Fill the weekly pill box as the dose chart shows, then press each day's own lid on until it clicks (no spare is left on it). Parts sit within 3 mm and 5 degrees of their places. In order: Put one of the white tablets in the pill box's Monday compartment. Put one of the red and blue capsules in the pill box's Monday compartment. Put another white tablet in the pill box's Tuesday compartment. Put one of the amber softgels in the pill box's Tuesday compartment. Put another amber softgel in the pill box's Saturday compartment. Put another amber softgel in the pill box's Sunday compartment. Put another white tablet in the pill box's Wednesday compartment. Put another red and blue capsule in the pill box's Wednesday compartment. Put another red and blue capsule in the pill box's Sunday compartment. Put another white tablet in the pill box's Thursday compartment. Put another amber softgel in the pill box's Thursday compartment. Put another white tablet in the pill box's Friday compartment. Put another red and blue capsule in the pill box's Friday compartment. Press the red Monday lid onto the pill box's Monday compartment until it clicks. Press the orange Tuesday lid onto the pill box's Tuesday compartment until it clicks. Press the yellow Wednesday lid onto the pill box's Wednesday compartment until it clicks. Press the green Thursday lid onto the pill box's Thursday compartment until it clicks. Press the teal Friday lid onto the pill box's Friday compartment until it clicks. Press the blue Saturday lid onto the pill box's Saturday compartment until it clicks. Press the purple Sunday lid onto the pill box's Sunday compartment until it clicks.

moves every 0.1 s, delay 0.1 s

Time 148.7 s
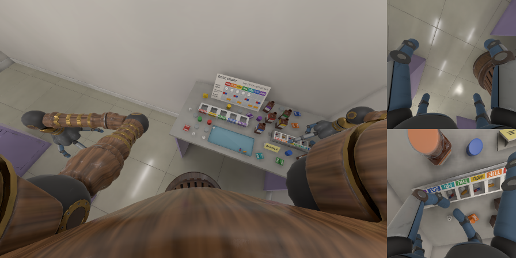C563 R686692328500600500486500599021t500479665i645500658m500520664r356500659e672550253 L331692322500600500567500574195t500610679i610500679m500390679r390500679e434636324

Rt500428514i469500518m500575514r530500517
Rt500438502i474500513m500568501r526500513
Rt500458496
hold
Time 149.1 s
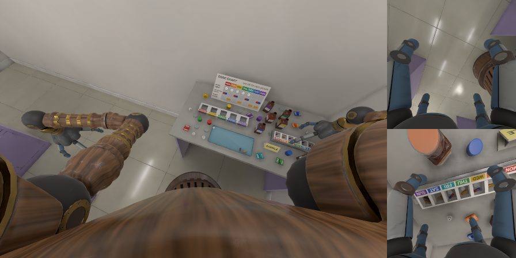C563 R686692328500600500486500599177t500402682i614500677m500599682r386500677e672550253 L331692322500600500567500574195t500610679i610500679m500390679r390500679e434636324

Rt500493498
Rr501500501
R498494499t500510500i493500501m500495500r507500501
R495486500t500513500i488500501m500489500r513500501e499490502
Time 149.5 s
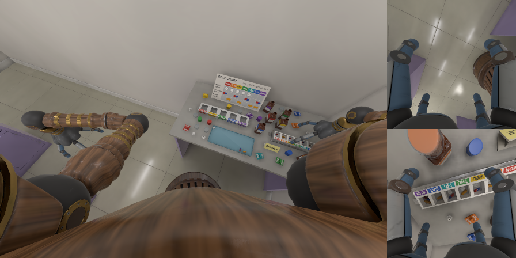C563 R686692328500600500486500599196t500391679i610500678m500609679r390500679e672550253 L331692322500600500567500574195t500610679i610500679m500390679r390500679e433636324

R491474500i488500500m500489500r512500500e497478501
R485463501500499500500t500506499i489500499m500489499r510500499e495470498
R478457502t500504499i490500499m500489499r510500499e494468497
R472458503500499500500t500504500i489500500m500489500r511500500e493468498
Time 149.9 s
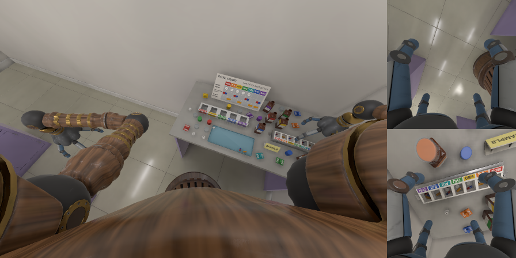C563 R681679329500600500485500599169t500405679i594500679m500594679r406500679e670540252 L331691322500600500567500574195t500610679i610500679m500390679r390500679e433636324

R464469504t500506500i488500500m500488500r512500500e493472505
R455483505500499501500t500507500i487500500m500487500r512500500e494481512
R449493506500498501500t500508500i488500500m500488500r512500500e497492514
R447497507499498501500t500508500i488500500m500488500r512500500e502506509
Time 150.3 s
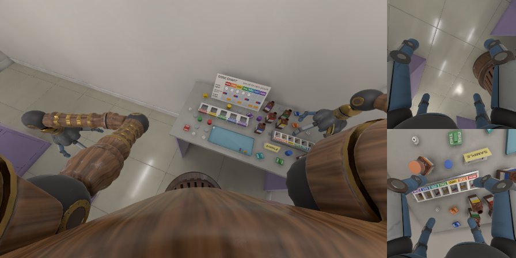C563 R664668331501600500483500599147t500413679i579500679m500579679r420500679e668527254 L331691322500600500567500574195t500610679i610500679m500390679r390500679e434636324

R447498506500498500500t500509500i488500500m500488500r512500500e502509511
R447498506500498500500t500509500i488500500m500488500r512500500e500504518
R447498506500498501500t500510500i488500500m500488500r512500500e498502525
R447498507500498501500t500509500i488500500m500488500r512500500e498502528
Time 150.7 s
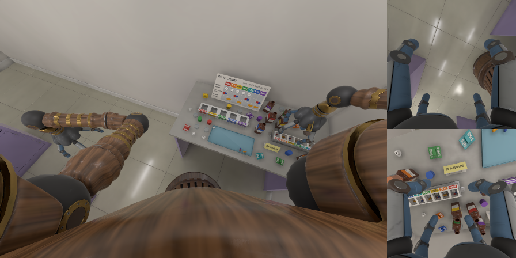C563 R641668334501600500481500598122t500424679i565500679m500565679r434500679e667528259 L331691322500600500567500574195t500610679i610500679m500390679r390500679e434636325

R447499507500498501500t500511500i488500500m500488500r512500500e501515524
R447499506500498500500t500512500i488500500m500488500r512500500e503525522
R447500506500498500500t500512500i488500500m500488500r512500500
R447500506500498501500t500512500i490500500m500494500r510500500
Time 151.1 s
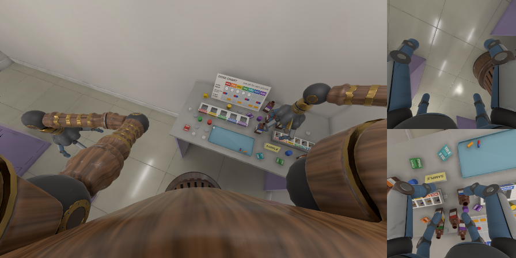C563 R618668337501600500478501598093t500438679i551500679m500551679r449500679e668533269 L331691322500600500567500574195t500610679i610500679m500390679r390500679e434636324

R447501507500498501500t500512500i495500500m500495500r505500500
R447501506500498500500t500512500i497500500m500496500r504500500e491514543
R447501506500498500500t500501499i497500499m500497499r503500499e487514547
R448502506500498500500t500501499i494500498m500493498r506500498e486516546
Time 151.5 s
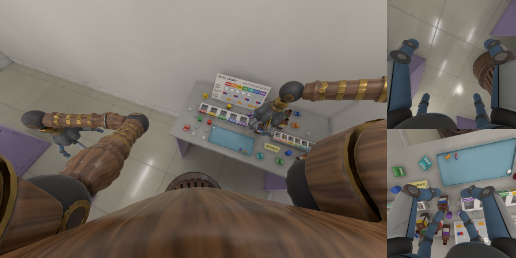C563 R595668340501600499475501597071t500453679i544500679m500544679r456500679e665540286 L331691322500600500567500574195t500610679i610500679m500390679r390500679e434636324

R448504506500498501500t500504500i499500500m500499500r501500500e481522547
R448506506500498501500t500504500i498500500m500498500r502500500e479522547
R448507506500498500500i499500500m500499500r502500500e476523548
R448508506501498500500t500501501i502500501m500502501r498500501e472525547
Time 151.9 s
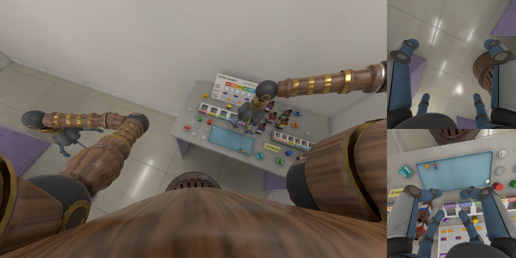C563 R573671344500600499473501596066t500455678i541500678m500541678r459500678e658548306 L332691322500600500567500574195t500610679i610500679m500390679r390500679e434636324

R448508506501498500500t500501500i500501500m500499500r501500500e468525546
R449508506500498500500t500503499i498500499m500497499r502500499e465524544
R449509506500498501500t500501500i502500500m500502500r498500500e462522542
R448510506e459522539
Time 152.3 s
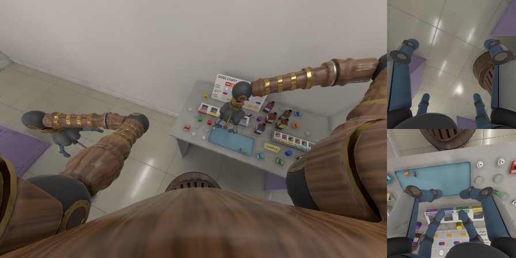C563 R550675347501600499470501595063t500457678i540500678m500539678r461500678e644558326 L332691321500600500567500574195t500610679i610500679m500390679r390500679e434635324

R449509507501498501500t500500501i503500501
R449510506
R449510506500498500500e453520531
R450510506500498500500e452517528
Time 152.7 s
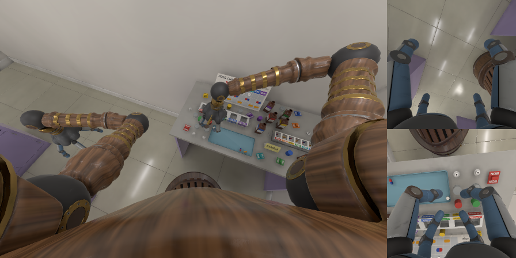C564 R527679350500600499468501595066t500457679i543500679m500543678r458500678e626568342 L332691321500600500567500574195t500610679i610500679m500390679r390500679e434636324

R450511506e454519523
R450512506501498501500e454519520
R452511506e454517517
R455511505501498501500e456517513
